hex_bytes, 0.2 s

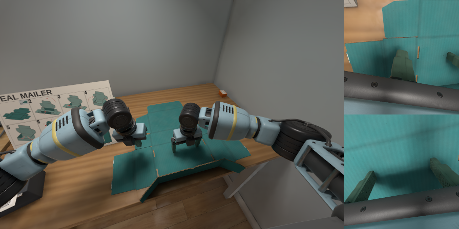R 64 510 336, 0 100 2, 96 0 28, 105. L -144 453 314, 11 98 16, 99 -11 2, 0. Base. Head -8 42. Camera 1325, 0 67 74, 100 0 0

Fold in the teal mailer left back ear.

8008008008008008000BA90060C8FD8DA6ED650FFF800800800800800
